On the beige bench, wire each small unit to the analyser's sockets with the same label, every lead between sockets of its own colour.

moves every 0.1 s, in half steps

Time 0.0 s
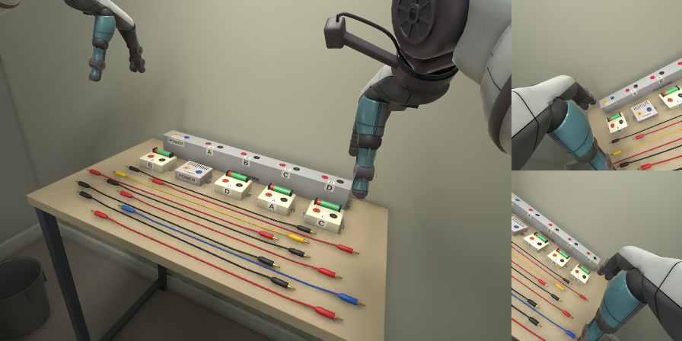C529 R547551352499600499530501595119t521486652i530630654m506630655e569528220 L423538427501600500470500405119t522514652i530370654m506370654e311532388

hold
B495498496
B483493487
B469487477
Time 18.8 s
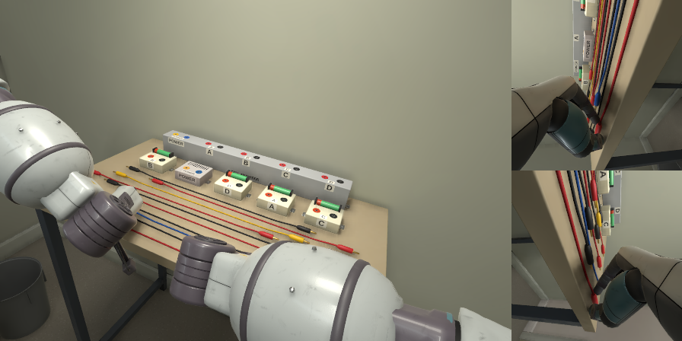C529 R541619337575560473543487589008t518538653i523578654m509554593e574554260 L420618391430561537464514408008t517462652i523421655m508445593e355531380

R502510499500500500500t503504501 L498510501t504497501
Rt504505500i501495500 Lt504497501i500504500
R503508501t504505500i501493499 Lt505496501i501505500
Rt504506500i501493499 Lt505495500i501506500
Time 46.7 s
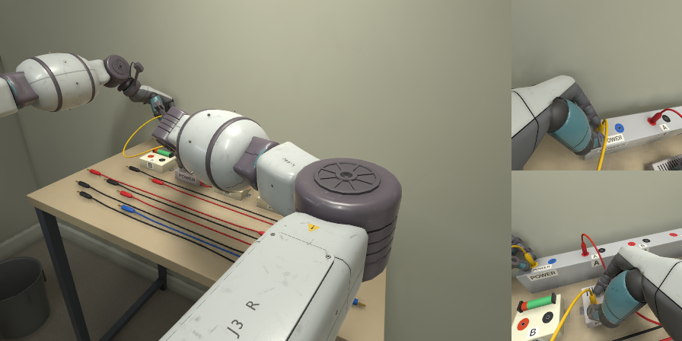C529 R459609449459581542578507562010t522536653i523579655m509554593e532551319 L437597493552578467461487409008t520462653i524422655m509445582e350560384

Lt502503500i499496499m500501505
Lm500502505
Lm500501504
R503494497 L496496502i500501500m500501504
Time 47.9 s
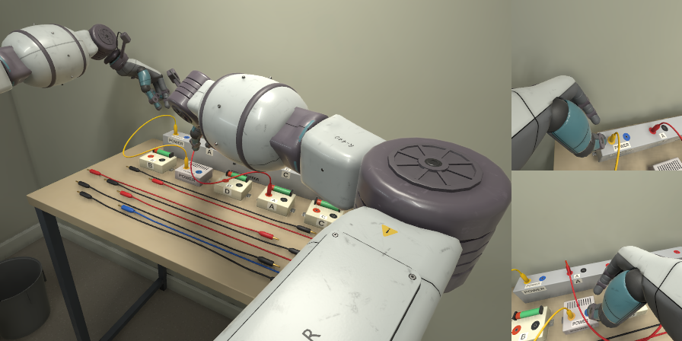C529 R473587436461584538576506565009t522537653i523579655m509554593e543539306 L427577496549581468461488409010t521463653i523421655m508445593e353550384

R569452463484486489500e533460451 L518456440502506521500
R585448450483484486500e537462445 L521454419503504523500
R599450442480482485500e541470439 L527460403506504524500m500501500
R607462440479482483500e539478439 L530474399507504525500e439446476
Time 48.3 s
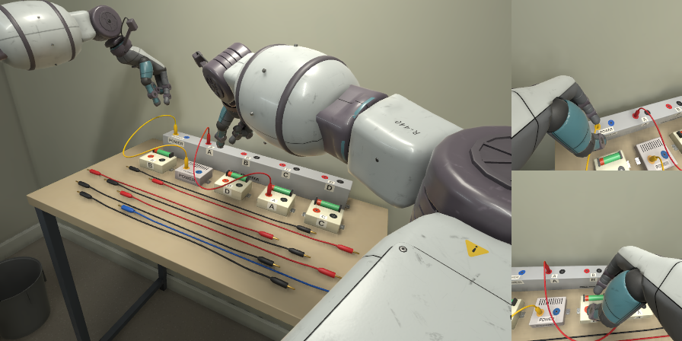C529 R492577425466591523569507572009t522537653i523579655m509554593e551531295 L432569478534589471462485409009t521463653i523421655m508446594e339541380

R608476442479480481500e535484445 L529488402508504527500
R608486442477480482500e530486450 L530498404506506528500
R607500440476480480500e530494450 L526514406506506528500
R605514441475478478500e527498456 L525528408506506530500
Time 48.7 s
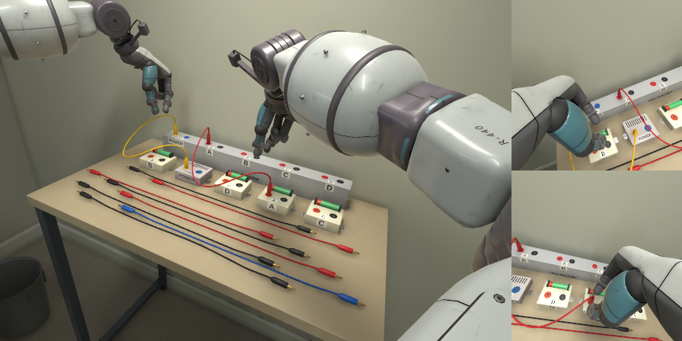C529 R515575411478597504559510580009t522537653i523579655m509554593e558529283 L437570458515596476462483409009t521463653i523422654m508446594e331531376

R598536444473476477500e522504464 L522550416508506534500
R590562450473476477500e518516477 L520576426508506534500
R570586461473478479500e513524490 L516598443507506532500
R552604473476480480500e507526501 L512614462506504528500
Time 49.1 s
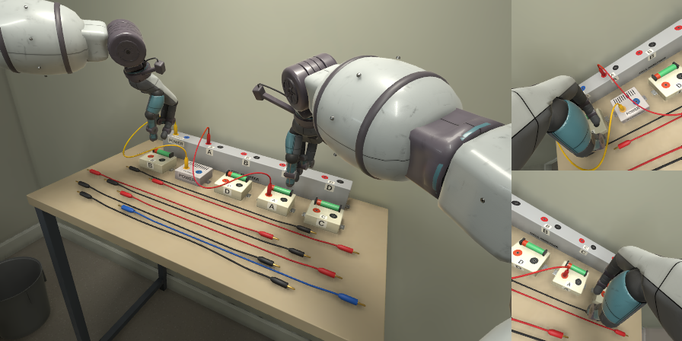C529 R533589400494598483547518587009t522537653i523579655m509554593e563532277 L440587444491598482463480409009t521463653i523422654m508446594e332528375

R529606485481484482500e501526513 L507612477506504524500
R513596494485488487500 L503598488504502518500
R504572498492492492500 L501574493502502510500
R500552500496496495500 L500554496
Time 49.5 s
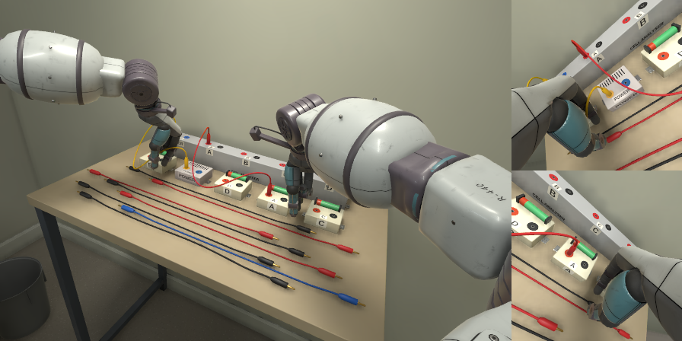C529 R536608399504596474541522588009t522537653i523579655m509554593e563538280 L440606442480597485464478409009t521463653i523422654m508446594e337532378

R500530500 L500528500501500502500
L500510500
L500502500
hold
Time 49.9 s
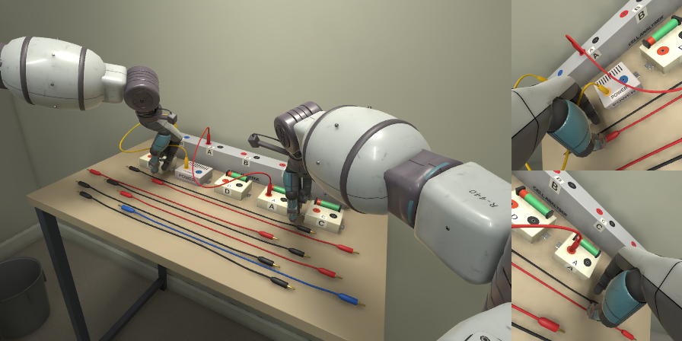C529 R536610398504596473541523588009t522537653i523579655m509554593e563540281 L440608442479597485465478409009t521463653i523422654m508446594e338534378

R500500500
hold
hold
L500498500
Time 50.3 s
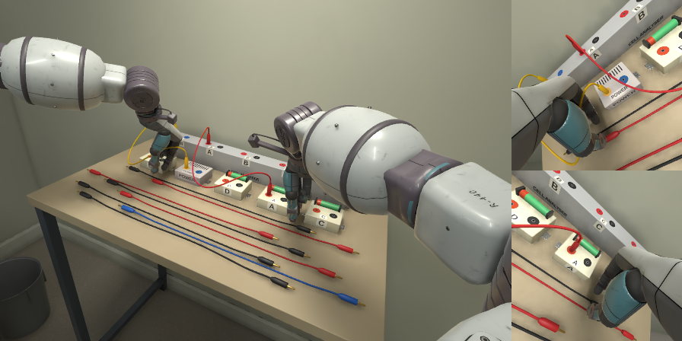C529 R536610399504596473541523588009t522537653i523579655m509554593e563540281 L440608442479597485465478409009t521463653i523422654m508446594e337534378

hold
hold
hold
hold
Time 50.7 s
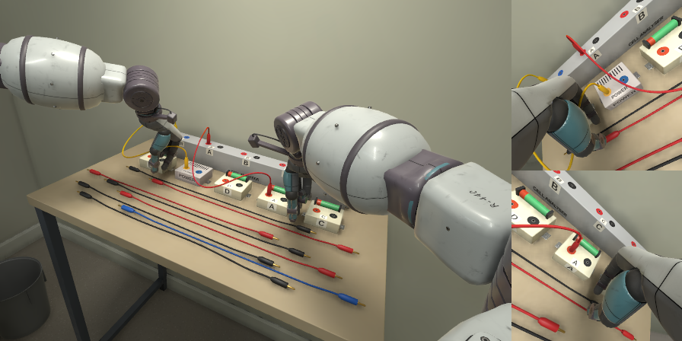C529 R536610399504596473541522588009t522537653i523579655m509554593e563540281 L440608442479597485465478409009t521463653i523422654m508446594e337533378

hold
hold
hold
hold
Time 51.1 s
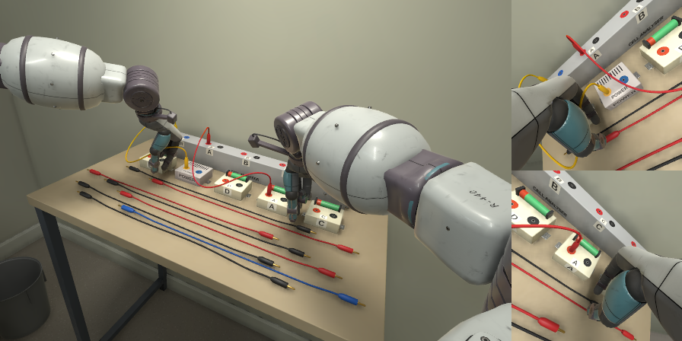C529 R536610399504596473541522588009t522537653i523579655m509554593e563540281 L440608442479597485465478409009t521463653i523422654m508446594e337533378

hold
hold
hold
hold
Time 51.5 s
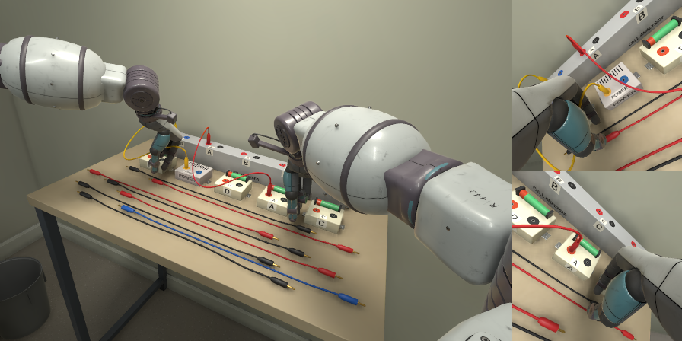C529 R536610399504596473541522588009t522537653i523579655m509554593e563540281 L440608442479597485465478409009t521463653i523422654m508446594e337534378

R500508500 L500508500
R500516500 L500516500
R500524500e500502500 L500524500
R500526500 L500526500
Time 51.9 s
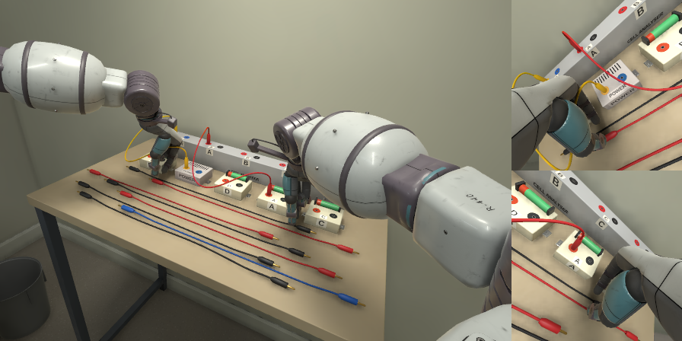C529 R536614398504596473541523588009t522537653i523579655m509554593e563541281 L440612442479597485465478409009t521463653i523422654m508446594e337535379

R500522500 L500522500
R500514500 L500514500e500500500
R498508495 L497508493
R494504487 L494504485
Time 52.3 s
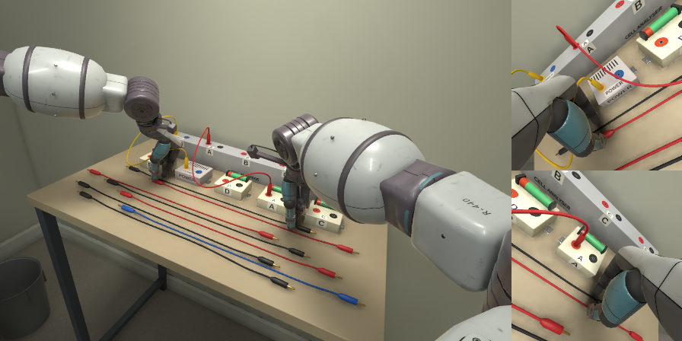C529 R536617398504596473541522588009t522537653i523579655m509554593e563541281 L440614441479597485465478409009t521463653i523422654m508446594e337536379

R490502476 L487502475
R487500471 L484500468
R493500468499500498500 L476500469501500502500
R501500471498500495500 L471500478502500505500e476490491
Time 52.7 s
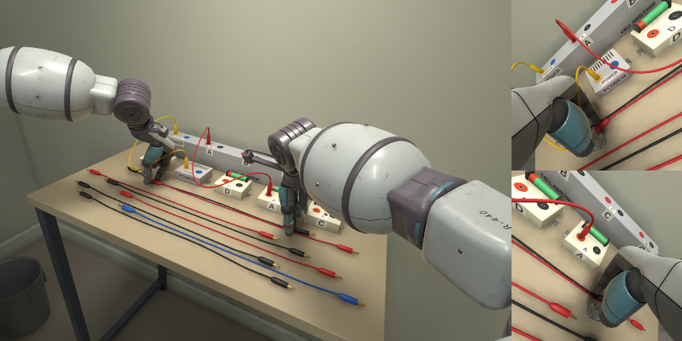C529 R534617392505596474541522588009t522537653i523579655m509554593e565542277 L435615435479597486465479409009t521463653i523422654m508446594e332536378

R508500479493500484500 L469500494507500516500e502478495
R515502489487500475500 L467500510510500528500i500499501
R520502496486500473500 L467502519510500528500
R524504496490500478500e485482520 L466502521510500522500
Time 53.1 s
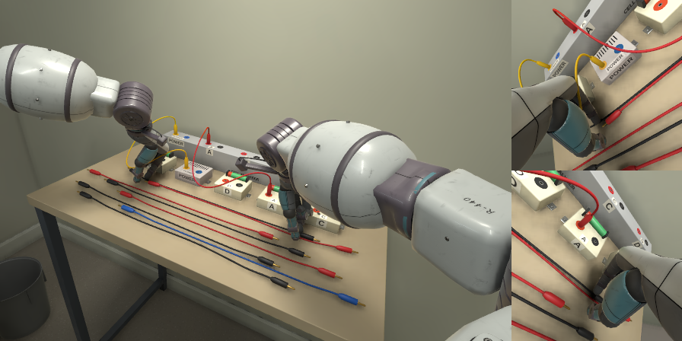C529 R539617389521592467545522587009t522537653i523578655m509554593e563539280 L428614437463593492468479407009t521463653i524421655m508446593e334532377

R519502494494500485500 L470502515506500515500
R515496494496500491500 L476498510504500509500
R505484496501500487500 L480484509508502509500i499499499
R495472498505500481500 L482472510517502510500e489494496
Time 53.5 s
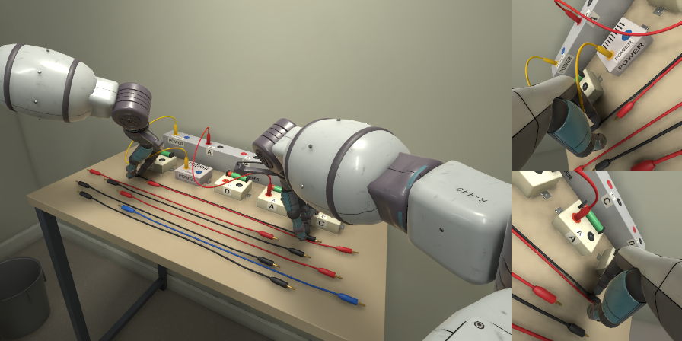C529 R541615388529589466547518587009t522537653i523579655m509554593e562536281 L422612440456590498469482407009t521463653i523421655m508446593e333531376

R484474498508498473500 L480474509525502513500e488504498
R482484499509498466500 L474486511531502515500
R482500499510498463500 L474500511534502518500e496510502
R485506500510498463500 L479506511536502517500e498522505
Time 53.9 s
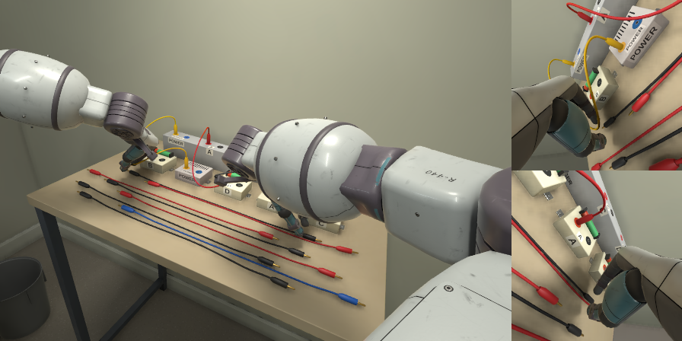C529 R539612388550582473548500588009t522537653i523579655m509554593e558532285 L417610443447583518469501405010t521463653i523421654m508446593e331531376

R488508498509498466500 L483512507531502517500e501528508
R489508500507498471500 L489510505526502515500e509514507
R494506501504498483500 L495506502515500509500
L500502500506500504500
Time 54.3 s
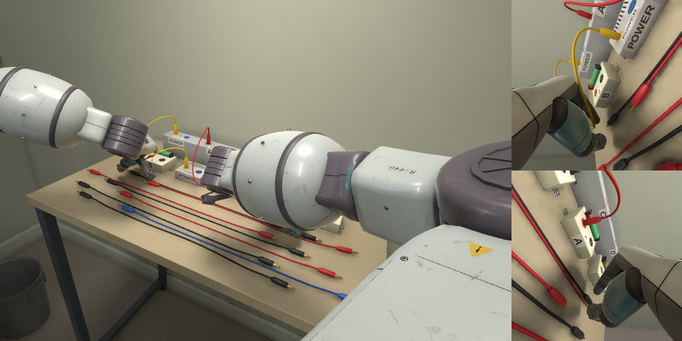C529 R538613388564573477545488588009t522537653i523579655m509554593e554531290 L414611445441575530468513406010t521463653i523421654m508446593e332535377

L500500500
R502500499
hold
hold
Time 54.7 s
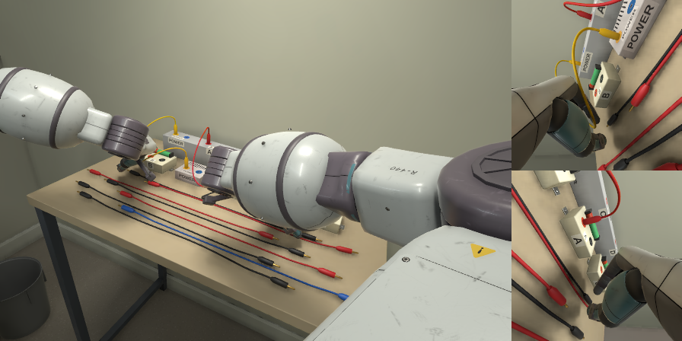C529 R538613388564573477545489588009t522537653i523579655m509554593e554531290 L414611445440574531468513406010t521463653i523421654m508446593e332535377

hold
L498502501
hold
hold
hold
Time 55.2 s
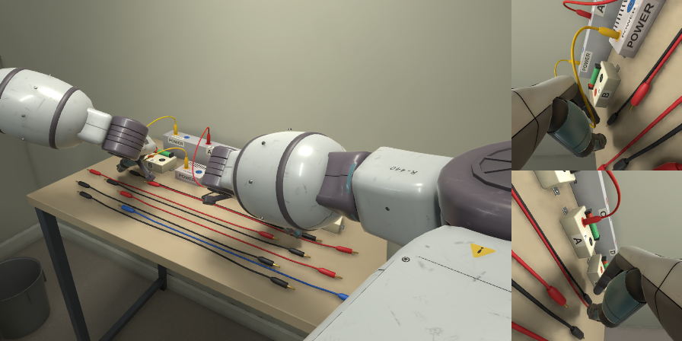C529 R538613388564573477545489588009t522537653i523579655m509554593e554531290 L414611445440574530468513406010t521463653i523421654m508446593e332535377

R504506498501500497500 L509506500501502502500
R508512499499498494500 L518512501502504505500
R512520497495494489500 L522518501505506511500
R513524499493490484500 L522522501509508516500
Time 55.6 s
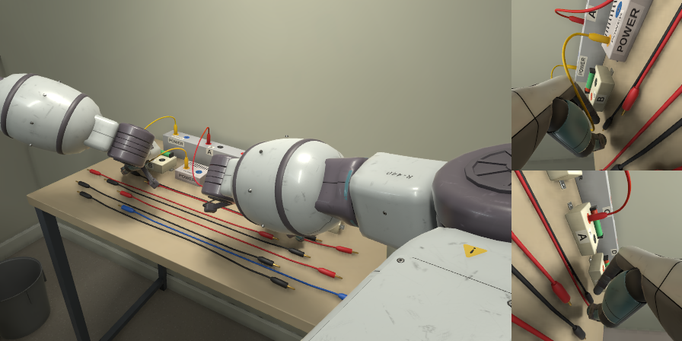C529 R540615388569569477542488590009t522537653i523579655m509554593e554531291 L417614445437570534464513408010t521463653i523421654m508446593e336536379

R508528499492490482500e489502516 L519526498510510518500
R504528498492490482500e486502519 L513530494510510518500
R500524500e489504516 L507526495505506511500
R502520499498498496500 L500520496
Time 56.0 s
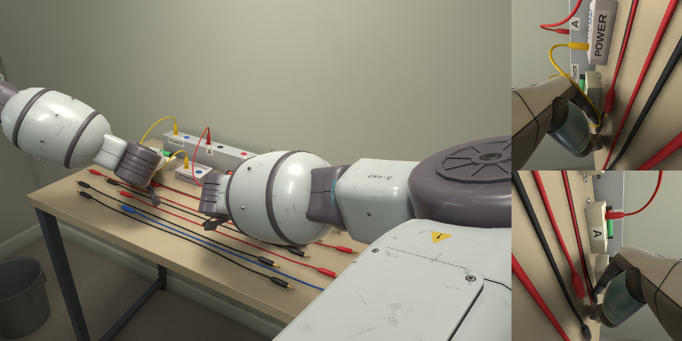C529 R541619388577561479536487593010t519538653i523582655m509554593e552532294 L420617444433561541458514410008t517462652i523421654m508446593e343537380

R502518499 Lt505501501i500500501
Rt503499501i500496500 Lt507502501
Rt506498502i500499500 L497512503t506500501i500501500m500500499
R504510500t507497502 Lt506496500i501506499m501500497
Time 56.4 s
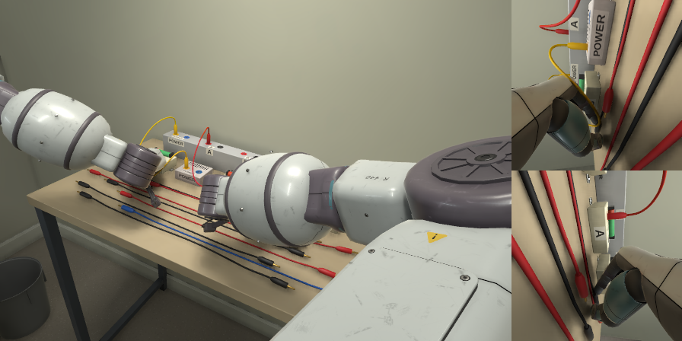C529 R541620387577560479535487593007t517539653i523579655m509554593e551532295 L420618444433561541458514410006t516460652i523421655m508446593e343538380

Rt508497501 Lt506497500i501505499m501501496
Rt509496501 Lt505499500i500504499m500500496
Rt510496501 Lt505501500i500502499m500500496
Rt511495502
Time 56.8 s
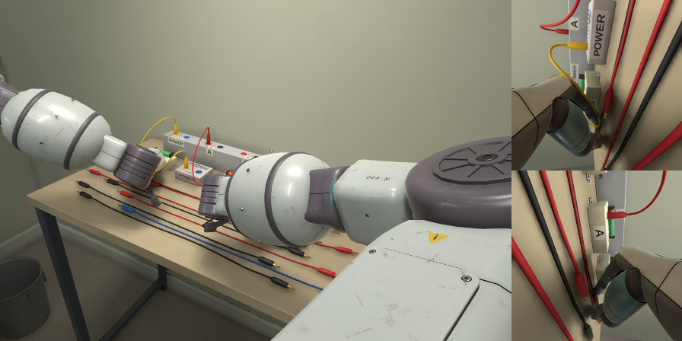C529 R541620387577560479535488593007t517539652i523579655m509554593e551532295 L420618444433561541458515410005t516459652i523422655m509446588e343538380

Rt511495502 Lt505502501i500501500m500500499
Rt512495502 Lm500500501
Rt512495502
Rt513494502 Lm500500502
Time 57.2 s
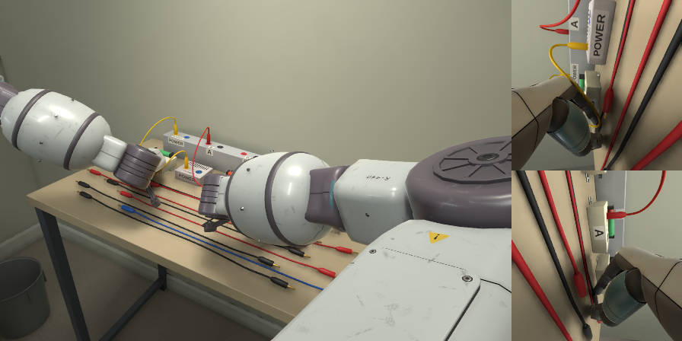C529 R541619387577560479535488593007t518539653i523579655m509554593e551532295 L420618444433561542458515410005t516459652i523422655m509446588e343538380

hold
Rt514494501
Rt514494501 Lt505503501m500500501
Rt507501501i501497500 Lt505498500i500503499
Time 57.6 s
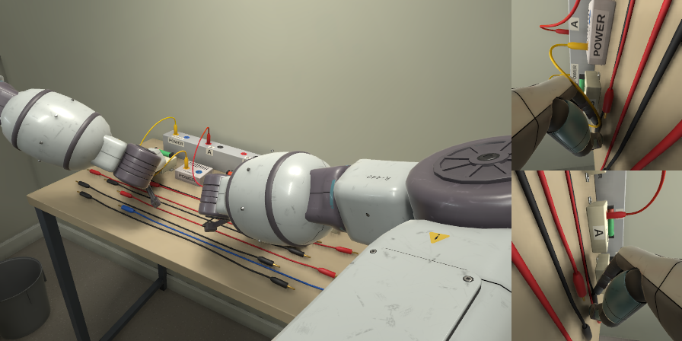C529 R541619387577560479535488593008t519538653i523579655m509554593e551532295 L420618444433561542458515410005t516459652i523422655m509446590e343538380

R501516502t504503501i501495500 L500512504t505493499i501508498m500500499
Rt503504501i501495500 L501514506t506487497i502514496m500500496e504498500
R503514503t504505500i500499500 L501514508t506486496i503516495
Rt504507500 L501514506t505490497m500500496
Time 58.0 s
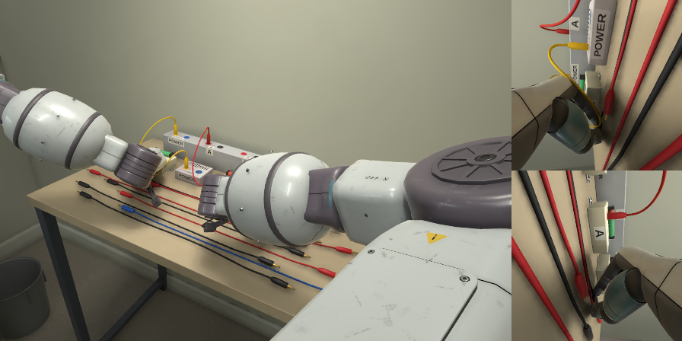C529 R541620388577560479535487593003t517541653i524576655m509554593e551532295 L420618445433561542458515410000t519451650i524425654m509446586e344537380

Rt504507500 Lm500500496
Rt504506500 Lm500500496
Rt504506500 Lm500500496
R503510503t504504499i500496499 L501512502i502513496
